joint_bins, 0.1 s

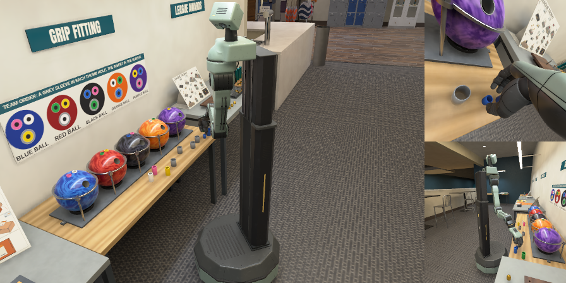R joints 100 19 78 12 -62 -20, 24 -626 49, 0 0 -100, 13 -99 0, 39, tips 20 27 149, 31 85 150, 8 85 150, -13 49 79. Torso joints 660. Base. Camera 552 1426 1100, -24 -85 -48, -96 29 -4

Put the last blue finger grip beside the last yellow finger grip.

128 128 126 128 130 127 82 128 130 128 128 127 127 128 126 128 128 128 128 128 128 128 128
